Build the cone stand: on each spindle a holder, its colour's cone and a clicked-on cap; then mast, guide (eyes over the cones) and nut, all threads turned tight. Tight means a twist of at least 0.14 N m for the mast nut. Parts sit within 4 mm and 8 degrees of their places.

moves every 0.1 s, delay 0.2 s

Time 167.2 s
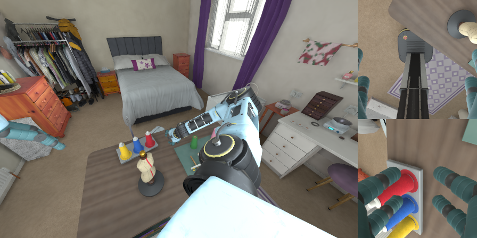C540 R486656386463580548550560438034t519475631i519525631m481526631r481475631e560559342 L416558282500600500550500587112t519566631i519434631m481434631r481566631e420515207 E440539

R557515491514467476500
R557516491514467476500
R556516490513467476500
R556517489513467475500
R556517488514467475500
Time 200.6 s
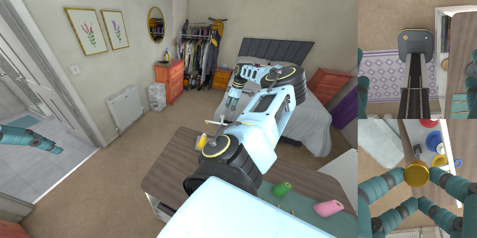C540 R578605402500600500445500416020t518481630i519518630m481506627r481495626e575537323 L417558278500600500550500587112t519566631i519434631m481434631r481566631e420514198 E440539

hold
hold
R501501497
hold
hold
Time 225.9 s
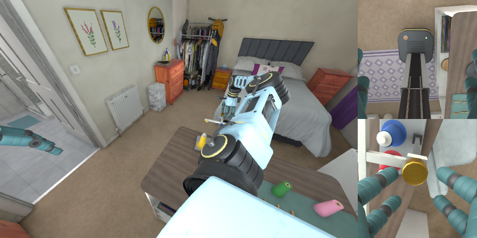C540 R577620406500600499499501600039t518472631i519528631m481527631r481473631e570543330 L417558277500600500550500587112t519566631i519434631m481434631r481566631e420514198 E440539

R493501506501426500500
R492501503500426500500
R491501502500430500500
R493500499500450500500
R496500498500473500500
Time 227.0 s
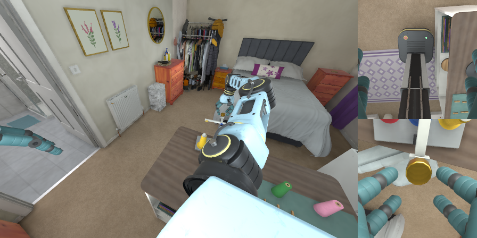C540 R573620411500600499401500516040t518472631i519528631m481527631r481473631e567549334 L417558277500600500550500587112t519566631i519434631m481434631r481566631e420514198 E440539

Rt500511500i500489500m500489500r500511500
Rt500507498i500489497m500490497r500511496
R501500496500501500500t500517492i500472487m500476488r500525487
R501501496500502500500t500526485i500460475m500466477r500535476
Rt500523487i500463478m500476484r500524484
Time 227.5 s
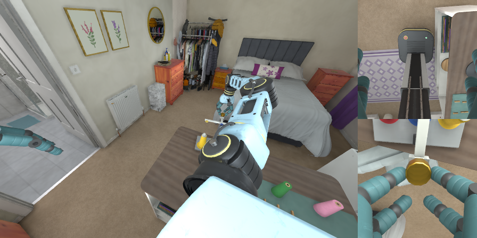C540 R573620411500600500402500518022t518482631i519520631m481513629r481488630e568549333 L417558277500600500550500587112t519566631i519434631m481434631r481566631e420514198 E440539

Rt500524488i500462478m500477486r500522486
R501499496500501500500t500526487i500460475m500476484r500524484
R501499496501503500500t500528486i500457472m500473481r500527481
R502499496501509500500
R503500496500516500500t500527486i500458473m500473481r500526481
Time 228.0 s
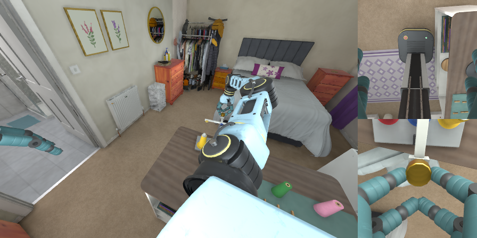C540 R573620410500600499402500520020t518483630i519519631m481506626r481496626e568549333 L417558277500600500550500587112t519566631i519434631m481434631r481566631e420514198 E440539

R504500495500522500500t500527487i500459474m500474482r500525482
R504500495500524500500
R504499494500525499500
R504499494500525499500t500526487i500460475m500475483r500524483
R504500494500525500500
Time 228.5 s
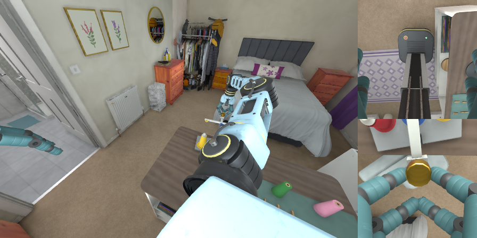C540 R574621410500600500410500545019t518483630i519519631m481506626r481496626e568548333 L417558277500600500550500587112t519566631i519434631m481434631r481566631e420514198 E440539

R504500494501524500500t500525488i500461477m500476485r500523485
R503499494501524500500
R503499494500524500500t501524488i500462477m500477485r500522485
R503499494500525500500t501524489i500462478r500522485
R503500494500525500500m500478486r500522486e489502508
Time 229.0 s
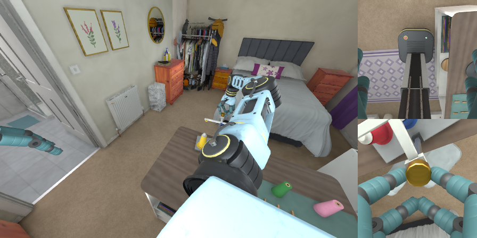C540 R575620409500600500432500573020t518483630i519519631m481506627r481496626e569547332 L417558277500600500550500587112t519566631i519434631m481434631r481566631e420514198 E440539

R502499493500525500500t500523490i500463479r500521486e490500507
R502500493500525500500e490501507
R501499493500524500500i500464480m500479487r500521487e493504506
R501500493500524500500
R501500494500519500500t501522491i500465481m500480488r500520488
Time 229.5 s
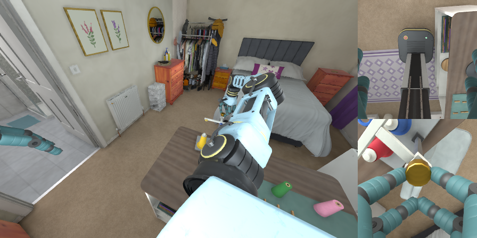C540 R576620408500600500463500593020t518483630i519519631m481506627r481496626e569545332 L417558277500600500550500587112t519566631i519434631m481434631r481566631e420514198 E440539

R501500495500514500500r500519488
R500500497500497500500m500481488
hold
hold
hold
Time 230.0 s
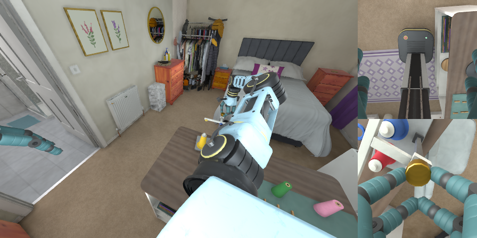C540 R576620407500600499480501598020t518483631i519519631m481506627r481496627e569544331 L417558277500600500550500587112t519566631i519434631m481434631r481566631e419514198 E440539

hold
R501500496500504500500t500520491i499467482m500482489r500517489
R501500496500507500500i499468483m500483490r500516490 L501501496
R501500496500507500500t500519492i499469484m500484491r500516491
Ri499469484
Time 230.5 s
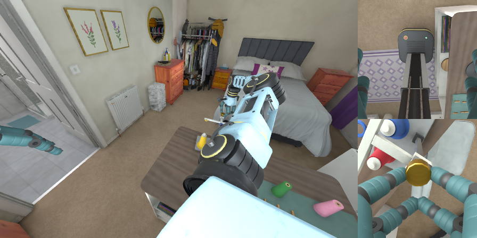C540 R576620407500600499478501598020t518483631i519519631m481506627r481495627e569544331 L417558277500600500550500587112t519566631i519434631m481434631r481566631e420514198 E440539

Rr500515491
hold
Rt501518492i499470485m500485491
hold
R500500496501502500500
R500500496501505500500
R501500496501506500500i499469484
R500500496500505500500
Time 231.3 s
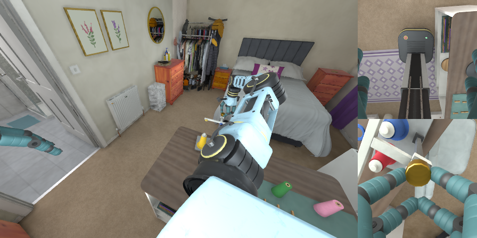C540 R576620407500600499483501599020t518483631i519519631m481506627r481495627e569544331 L417558277500600500550500587112t519566631i519434631m481434631r481566631e419514198 E440539

hold
Rt501519492i499469484m500484491
R500500497i499469484r500516491
Ri499468484
Ri499469484
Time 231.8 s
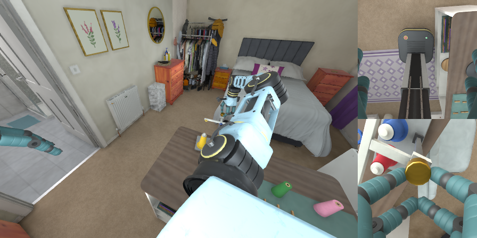C540 R576621406500600500489500599020t518483631i519519631m481506627r481495627e569544331 L417558277500600500550500587112t519566631i519434631m481434631r481566631e419514198 E440539

R500500496500504500500i499469484
R500500496500507500500i499469484r500515491
R500500496500507500500t501518493i498469484
Ri498469484
Ri498470485m500485491
Ri498470485
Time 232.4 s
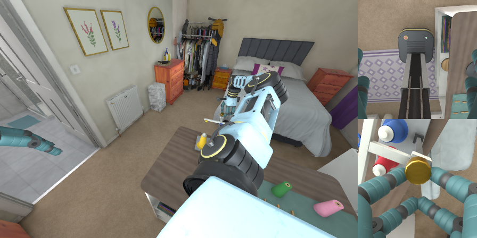C540 R576621406500600499495501600019t518483631i519519631m481506627r481495627e569543331 L417558277500600500550500587112t519566631i519434631m481434631r481566631e419514198 E440539

Ri498470485
Ri498471485m500485492
Rt500509497i499484494m500492496r500508496
R500499497501499500500t499500500i500501500m500500499r500500499
Rt500498500i500502500m500502500r500498500
Rt501496500i500504500m500504500r500496500
R501500499500490500500t501490500i500509500m500513502r500485502
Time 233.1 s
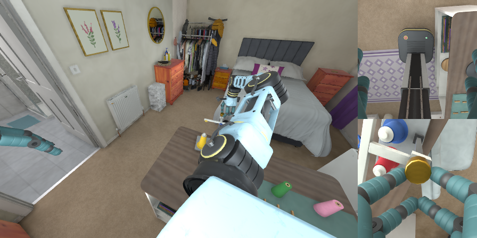C540 R576621406500600499495501600022t518482631i519520631m481507627r481494627e569543331 L417558277500600500550500587112t519566631i519434631m481434631r481566631e419514198 E440539

R501499502500476500500t501489500i500509500m500516503r500483503
R500499503500470500500t500494500i500504500m500514503r500485503
R500500501500478500500t500499500m500509502r500490502
Rm500505501
Rm500503501
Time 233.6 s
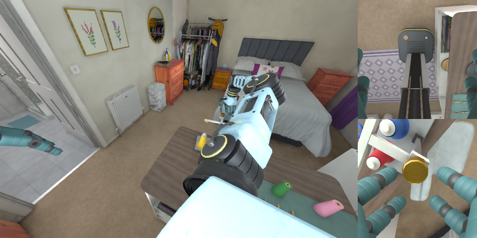C540 R576620408500600499472500596041t519471631i519528631m481523630r481477630e569545331 L417558277500600500550500587112t519566631i519434631m481434631r481566631e420514198 E440539

Rm500502500
Rr500499500
Rm500501500
R499500496
R498500495
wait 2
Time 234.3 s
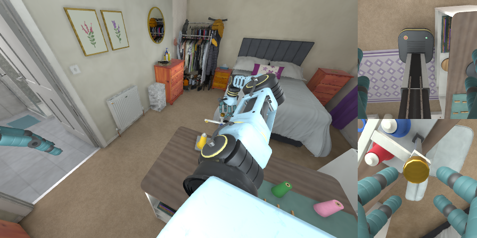C540 R576620408500600499467501594040t519472631i519528631m481527631r481473631e569545332 L417558277500600500550500587112t519566631i519434631m481434631r481566631e420514198 E440539

hold
hold
Rt500506500i500494500m500494500r500505500
Rt500512500i500488500m500488500r500511500
R501500497501501500500t500512500i500488500m500488500r500511500
Rt500504499i500493498m500494498r500506499
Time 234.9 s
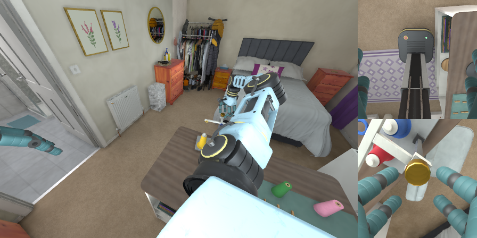C540 R576620407500600499467501595037t519474631i519527631m481526631r481474631e569544331 L417558277500600500550500587112t519566631i519434631m481434631r481566631e420514198 E440539

R501500497500502500500t500512495i500479491m500481492r500518492
Rt500523488i500464479m500468481r500532481
R500500497500502500500t500529484i500458472m500465475r500535475
Rm500474480r500526481
Rt500530484i500456470m500472479r500528480
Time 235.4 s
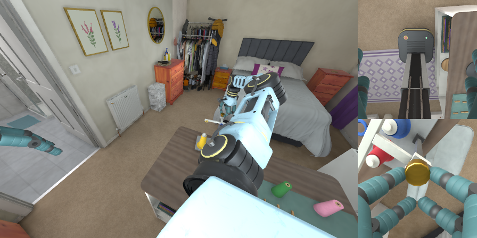C540 R576620407500600499469501595020t519482630i519519631m481505626r481494626e569544331 L417558277500600500550500587112t519566631i519434631m481434631r481566631e419514198 E440539

R500499496500502500500
R501499496500507500500
R501500495500512500500
R501500495500515500500
R501499494500515500500
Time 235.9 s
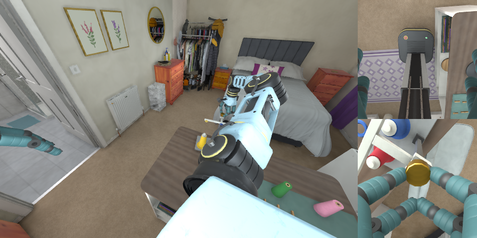C540 R576620407500600499473500596019t518483630i519518631m481504626r481495626e570544331 L417558277500600500550500587112t519566631i519434631m481434631r481566631e419514198 E440539

R500500495500511500500
Rt501528485i500457471m500473480r500527480
R500500496
hold
hold
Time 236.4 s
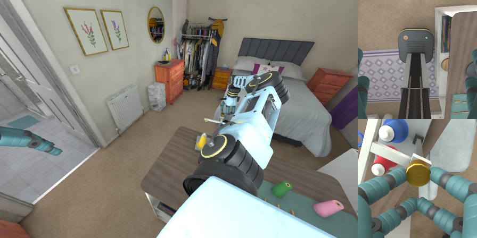C540 R576620406500600499490500600019t518483630i519519631m481504626r481495626e570543330 L417558277500600500550500587112t519566631i519434631m481434631r481566631e419514198 E440539

R501500497500496499500
R501501498500491499500
R501501499500487500500
R501501499500485500500
R502501500500485500500
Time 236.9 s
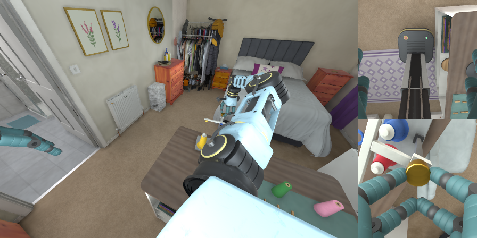C540 R576620406500600500485501599019t518483630i519519631m481504626r481495626e570543330 L417558277500600500550500587112t519566631i519434631m481434631r481566631e419514198 E440539

R502502500500486500500
R501502499500490500500 L502501498
hold
hold
hold
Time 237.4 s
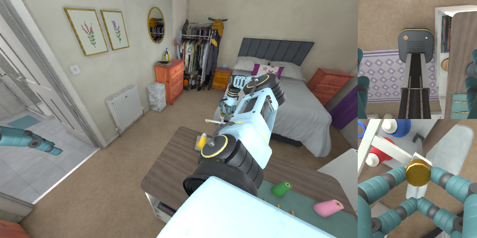C540 R576621407500600499467500595019t519483630i519519631m481504626r481495626e569545331 L417558277500600500550500587112t519566631i519434631m481434631r481566631e420514198 E440539

R501501499
R500501500500498500500
hold
hold
hold
Rt499522490i500465480m500479486r500521486
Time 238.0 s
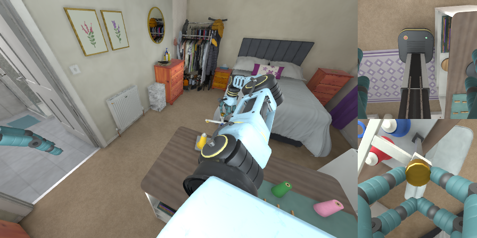C540 R576620408500600499466501594019t519483630i519518631m481504626r481495626e569546332 L417558277500600500550500587112t519566631i519434631m481434631r481566631e420514198 E440539

Rt500508497i500487495m500492496r500508496
Rt500499500i500501500m500501500r500499500
Rt500497500i500503500m500503500r500497500
Rt500495500i500505500m500504500r500496500
R501501497t500490501i500509500m500515503r500486503
Ri500506500m500517504r500484504
Rt499496501m500515504r500485504
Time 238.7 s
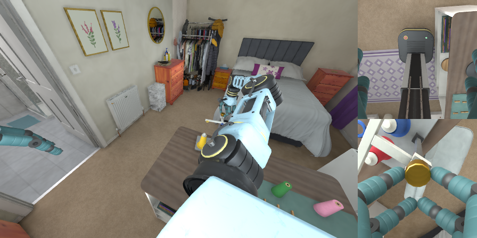C540 R576621408500600499466501594027t519479630i519522631m481508626r481492626e568546332 L417558277500600500550500587112t519566631i519434631m481434631r481566631e420514198 E440539

Rm500509502
Rm500505501r500495501
Rr500497501
Rm500502500
hold
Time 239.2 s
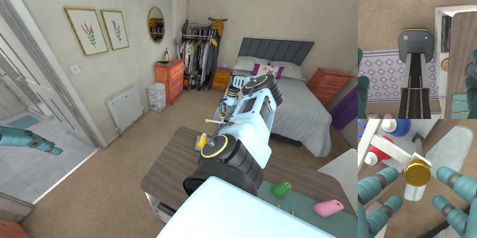C540 R576621408500600499466501594040t518472631i519528631m481526631r481473631e569546332 L417558277500600500550500587112t519566631i519434631m481434631r481566631e420514198 E440539

Rr500499500
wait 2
R501484497
R500468497
R501454496
R499451495
R491453490
R481460484
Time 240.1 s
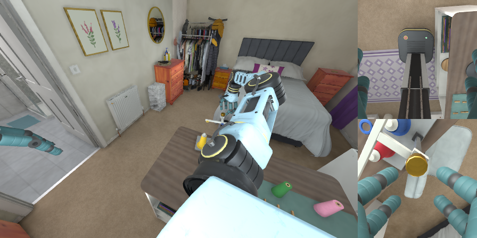C540 R576613408500600499466501594040t518472631i519528631m481527631r481472631e570543330 L417558277500600500550500587112t519566631i519434631m481434631r481566631e420514198 E440539

R467471475e503473486
R457482467e503471483
R450490461
R450494461
R464496471
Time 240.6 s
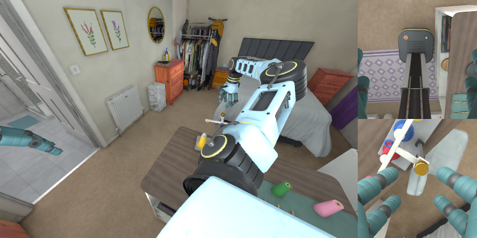C540 R567598402500600500466500594040t518472631i519528631m481527631r481472631e574532323 L417558277500600500550500587112t519566631i519434631m481434631r481566631e419514198 E440539

R481498483500500501500
hold
hold
hold
hold
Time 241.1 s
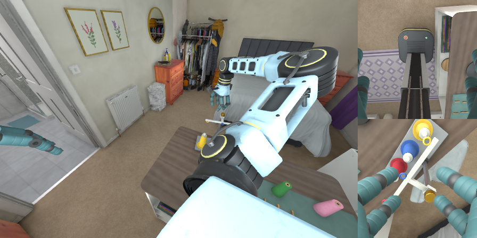C540 R554596392500600500466500594040t518472631i519528631m481527631r481472631e576526316 L417558278500600500550500587112t519566631i519434631m481434631r481566631e420514199 E440539

hold
hold
hold
hold
hold
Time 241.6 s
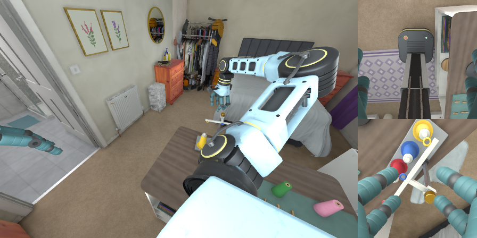C540 R554596392500600500466500594040t518472631i519528631m481527631r481472631e576526316 L417558277500600500550500587112t519566631i519434631m481434631r481566631e420514198 E440539

hold
hold
hold
hold
hold
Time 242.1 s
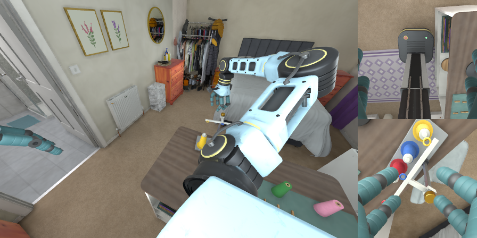C540 R554596392500600500466500594040t518472631i519528631m481527631r481472631e576526316 L417558277500600500550500587112t519566631i519434631m481434631r481566631e420514198 E440539

hold
hold
hold
hold
hold
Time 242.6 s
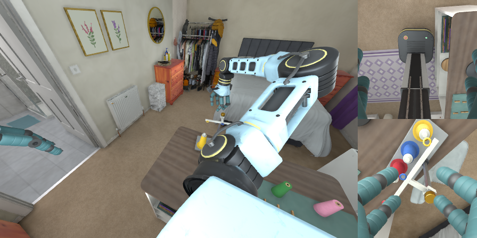C540 R554596392500600500466500594040t518472631i519528631m481527631r481472631e576526316 L417558277500600500550500587112t519566631i519434631m481434631r481566631e420514198 E440539

done
